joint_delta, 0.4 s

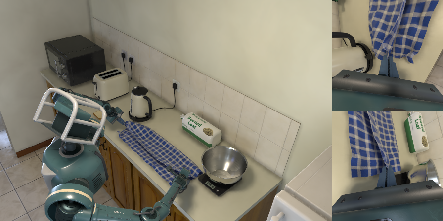R joints 72 3 -94 62 99 -25 -97, 546 189 83, 23 79 -57, 50 41 76, 2. L joints 69 129 -106 102 106 -22 -97, 184 681 88, 49 24 -83, -70 -46 -55, 2. Torso joints 494. Camera 351 -957 1321, 6 82 -57, 100 -6 2

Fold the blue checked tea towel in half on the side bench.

R486525492538485494450498 L700537405441595385173498
